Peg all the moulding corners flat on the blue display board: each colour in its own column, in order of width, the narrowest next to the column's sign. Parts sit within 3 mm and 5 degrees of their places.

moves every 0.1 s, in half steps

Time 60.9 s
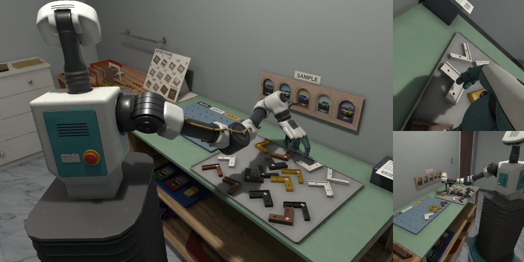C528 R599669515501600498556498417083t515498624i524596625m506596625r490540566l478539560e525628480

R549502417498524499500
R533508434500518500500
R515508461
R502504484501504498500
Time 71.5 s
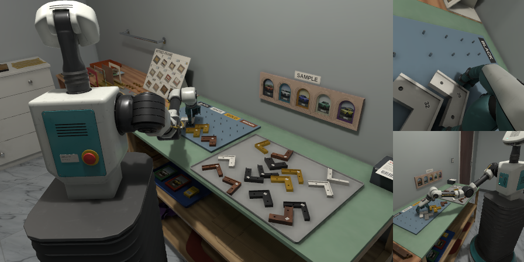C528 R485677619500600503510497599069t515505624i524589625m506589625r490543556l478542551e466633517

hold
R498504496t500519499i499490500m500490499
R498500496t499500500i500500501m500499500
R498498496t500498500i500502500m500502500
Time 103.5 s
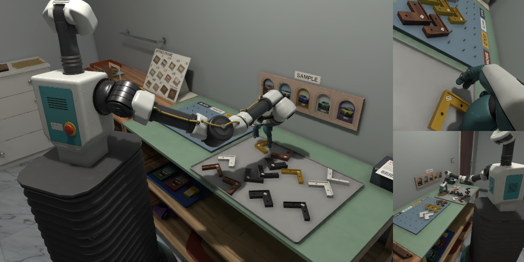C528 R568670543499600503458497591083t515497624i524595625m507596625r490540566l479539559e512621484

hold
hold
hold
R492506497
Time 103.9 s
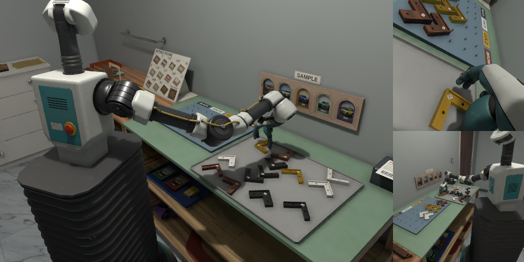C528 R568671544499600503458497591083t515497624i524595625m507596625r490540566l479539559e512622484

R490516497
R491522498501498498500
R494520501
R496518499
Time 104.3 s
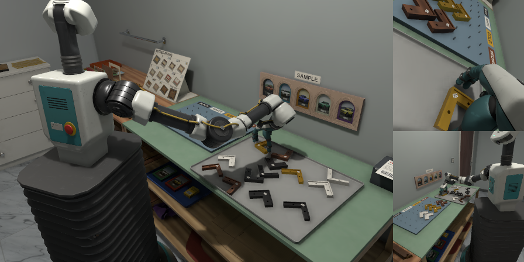C528 R567676544499600503457497590083t515497624i524595625m507596625r490540566l479539559e511623484

R496514499t500506500i500494500m500494500
R497510498
Rt500506500i500494500m500494500
R497498498t500506500i500494500m500495500
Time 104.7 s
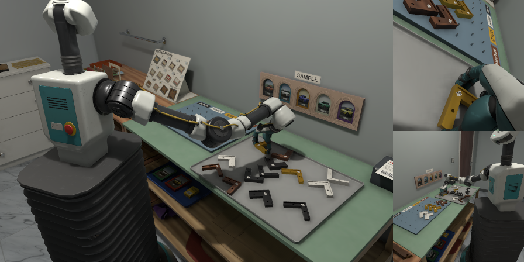C528 R567679544499600503457497590073t515502624i524590625m507591625r490540566l479539559e510624486

Rt500502500i500499500m500499500
Rt500515500i500493500m500494500r500501498l500500499
R496496499t501529498i499487500m500488499r500500497l500500497
Rt502538495i499482500m499483498r500500497
Ri499481499r500500497l501501497
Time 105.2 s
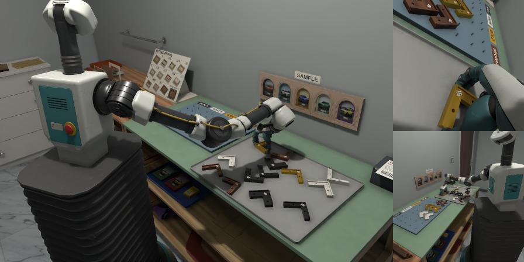C528 R567679544499600503457497590069t515505624i524589625m507589625r490540563l479539557e510624486

Rt503537494i499480499m499481497r500500497
Rr500500497l501501498
Rr500500497l500500498
R496492499
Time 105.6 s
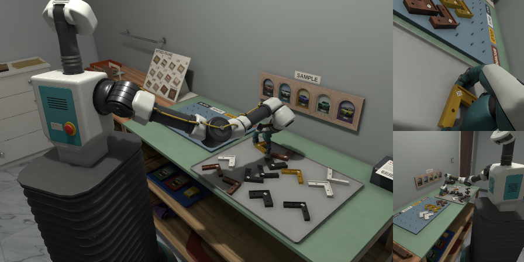C528 R567679544499600503457497590069t515505624i524589625m506589625r490540560l479540554e510624486

R496484499r500501497l500500498
R497470498
R495458496
R495456506500506500500t503537494r499501499l500501499
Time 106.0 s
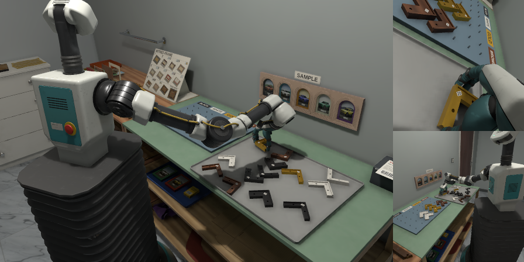C528 R567674544499600503457497590069t515505624i524589625m506589625r491541557l479540552e511623484

R496462525500514500500
R495472549500524500500
R493480568500532500500i498480499r500501499l500501499
R492486577500538500500
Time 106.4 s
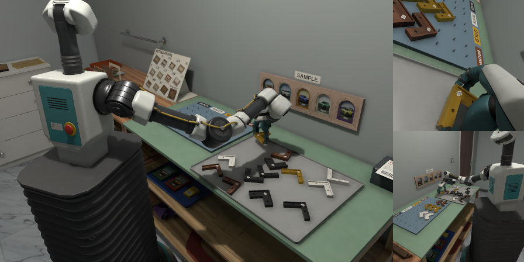C528 R567669552499600503471497596069t515505624i524589625m506589625r490542556l478541551e510624486

R489490577500540500500
R485494572500540500500
R480496568501540498500
R478496564501540498500
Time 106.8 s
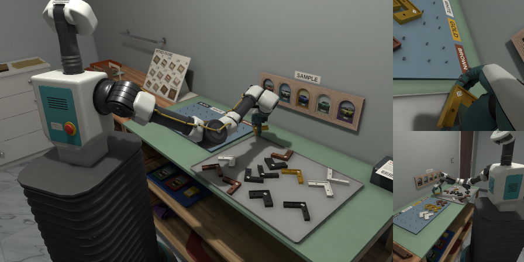C528 R565668568500600502499497600069t515505624i523589625m506589625r490542556l478542551e506630493

R477496560501540498500
R473496558500540500500
R471496554500540500500
R471496551501538498500
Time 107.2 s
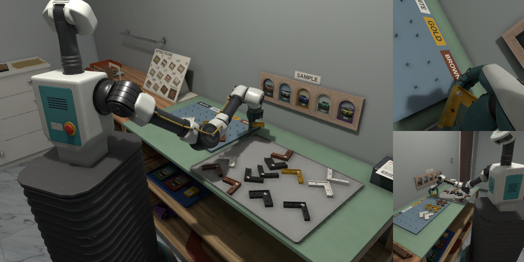C528 R560668580500600503527497596069t515505624i523589625m506589625r490542556l478542551e499636500

R469496547501538498500
R467496546500540500500
R466496544498540499500t501537494m500482497r500501500
R464496543498540499500
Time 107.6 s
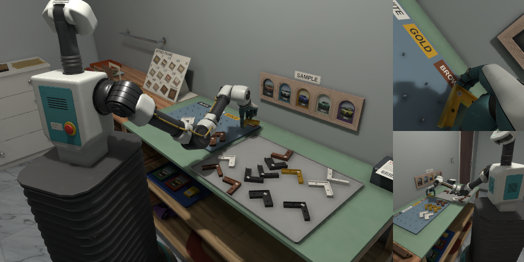C528 R554668589501600503552497585069t515505624i523589625m506589625r490542556l478542551e490641510

R463498542500540500500
R464496540501540498500
R464496538500538497500
R462496536498538499500
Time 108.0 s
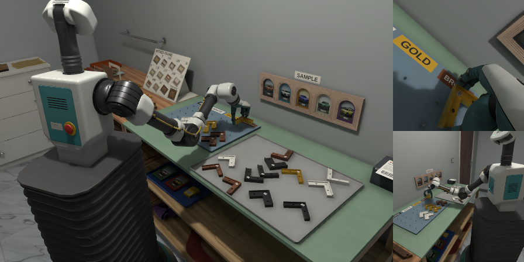C528 R547668598502600502574497567069t515505624i523589625m506589625r490543556l478542551e480643521

R459496537500540500500
R458498536500540500500
R456496534500540500500
R454496533498538499500
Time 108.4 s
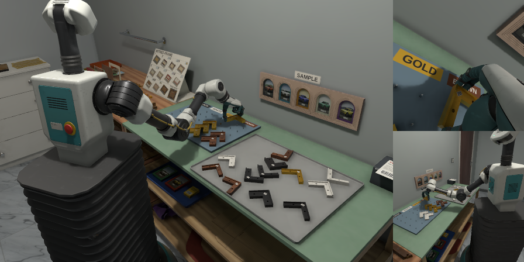C528 R539668606502600502590497544069t515505624i523589625m506589625r490543556l478542551e470641531

R454496533498540499500
R454496530500540500500
R452496529500540500500
R451496528500538500500
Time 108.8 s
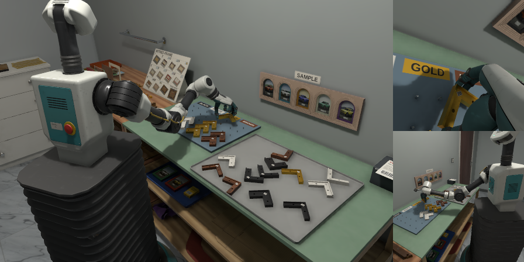C528 R530668612503600500599497517069t515505624i523589625m506589625r490543556l478542551e462636540

R451496528500538500500
R455500523501536498500
R459506517501530498500
R473510509500518500500
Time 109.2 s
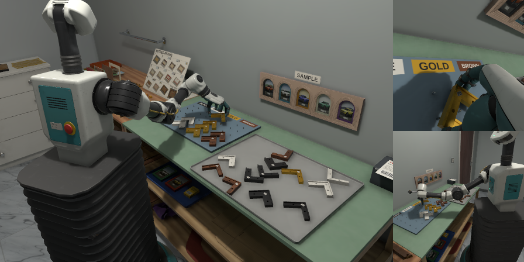C528 R521669617504600500600496492069t515505624i523589625m506589625r490543556l478542551e457629547

R486508505499508502500
R497504500
R498500499500500500500
hold
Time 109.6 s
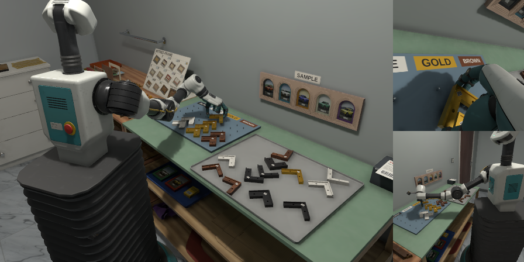C528 R520671618503600500599497489069t515505624i523589625m506589625r490543556l478542551e457627549

R497496498
hold
R497498498
R497504498
R497510498
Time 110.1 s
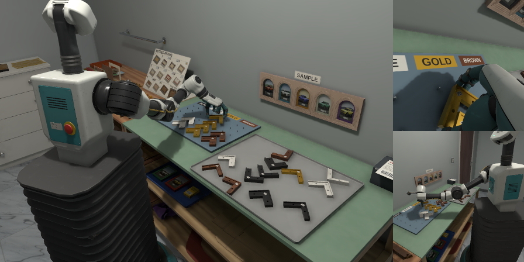C528 R520672618503600500599497489069t515505624i523589625m506589625r490543556l478542551e457627549

R498514496
R500512497
R498514499
R498512499
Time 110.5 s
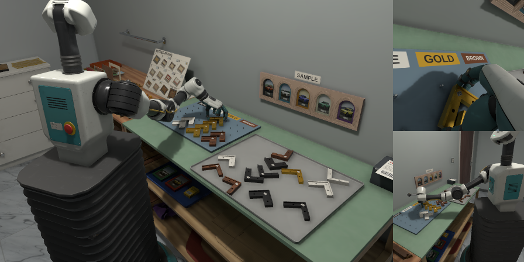C528 R520675618503600500599497489069t514505624i523589625m506589625r490543556l478542551e457628548

R497510498
hold
hold
hold
R497504498
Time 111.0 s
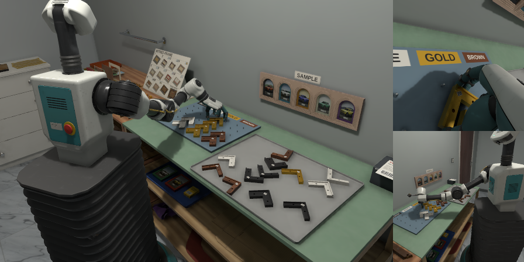C528 R520676618503600500599497489069t514505624i523589625m506589625r490543556l478542551e457627548

R497510498
R497512498
R498512496
R498512496
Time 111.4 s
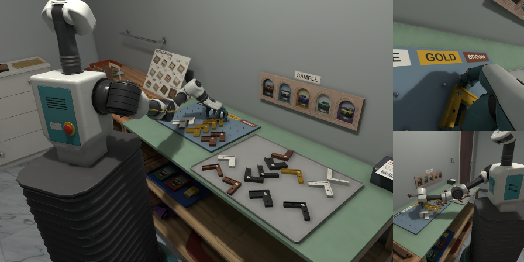C528 R520677618503600500599497489069t514505624i523589625m506589625r490543556l478542551e457627549

hold
hold
R497506498t501519499i500490500m500491499
R495500496t500501500i500500501m500500501
Rt500498500i500502500m500502500
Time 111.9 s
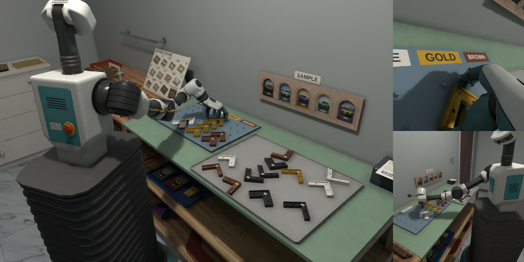C528 R520677618503600500599497489071t514504624i523589626m506589625r490543556l478542551e457627549

R495500496t500496500i500504500m500504500
R497496498t500492500i500508500m500507500r500499502l500499501
R497492498t501492500i500506500r500500504l501497503
R497480498i500501500m500502500r500499503l501498505
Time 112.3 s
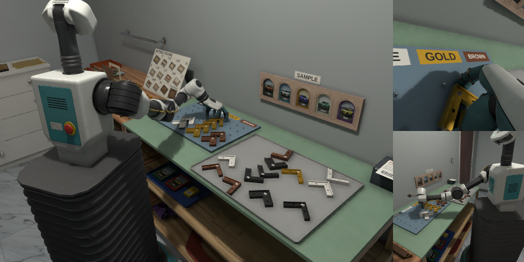C528 R520677618503600500599497489086t514496624i523597626m506596625r490542558l478540552e457628548

R497466498t501500500r500498506
R497456498t500503500r500498505l500500502
R497454498r500499505l500500503
R497468500r500500502
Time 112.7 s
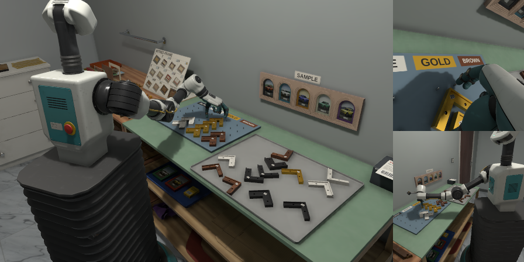C528 R520670618503600500599497489083t515497624i523595626m506596625r490540564l479539557e457628548

R497484500r500500502
Rl500500502
hold
hold
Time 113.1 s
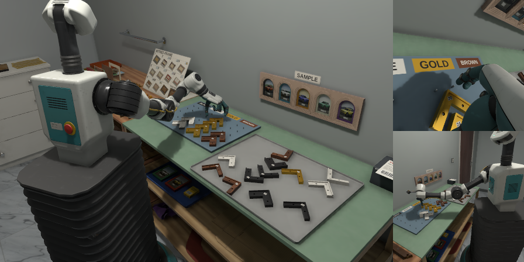C528 R520668618503600500599497489083t515498624i523595626m506596625r490540566l478539559e457627549

R515498481500504500500
R534498463499508502500
R556498440499510502500
R565494429500512500500
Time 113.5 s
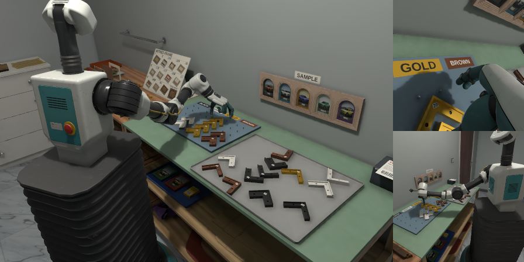C528 R528668609502600499599498484083t515498624i523595626m506596625r490540566l478539560e460630546

R569496417501514498500
R566494417501514498500
R564496413500514500500
R564496413498514499500
